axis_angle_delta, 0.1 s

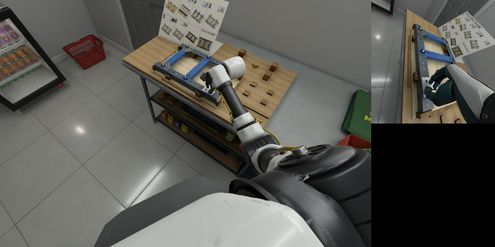R 530 -401 106, 0 0 -100, 99 -13 0, 14, tips 22 33 123, 23 65 125, 5 60 123, -9 40 66, -21 39 59. Base. Head -26 57. Camera 55 -37 709, 48 -23 -84, -44 -90 0

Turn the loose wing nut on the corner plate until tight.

position: -0.2 -0.1 1.5; rotation: 0.02 0.02 1.00 2.0; gripper: 1.0; thumb: -0.1 0.3 -0.1; index: 0.0 -0.1 0.1; middle: 0.0 -0.1 -0.1; ring: 0.0 0.0 0.0; little: 0.0 0.0 0.0
base: 0.0 0.0 0.0
